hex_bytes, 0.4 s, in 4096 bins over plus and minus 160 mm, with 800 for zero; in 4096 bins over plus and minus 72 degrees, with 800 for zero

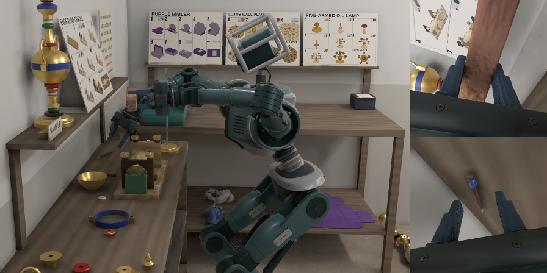R -376 615 2236, -49 85 -19, 85 42 -31, 46. L -235 339 1757, -100 5 -6, 5 100 1, 36. Base. Camera 1420, 0 25 97, 100 -1 0

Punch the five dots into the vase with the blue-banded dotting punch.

7327779D66FF863879C19800800800800800800FFF800800800
